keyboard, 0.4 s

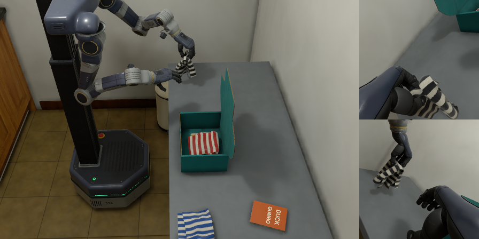R -51 1080 1378, 38 89 25, 74 -45 50, 58, tips 15 10 124, 21 83 125, 4 83 126, -13 84 122, -27 87 110. L 29 1084 1596, 2 100 -1, -94 2 33, 0, tips 16 -41 123, 22 -56 125, 4 -55 125, -13 -51 122, -28 -52 109. Base. Camera 2044, 0 69 72, 100 0 0

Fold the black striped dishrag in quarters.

R> a13 f17 w13 i1 q2 l2 z4 thumb 0 -2 0 index 0 2 0 middle 0 2 0 ring 0 2 0 little 0 1 0 L> a1 f26 s5 q15
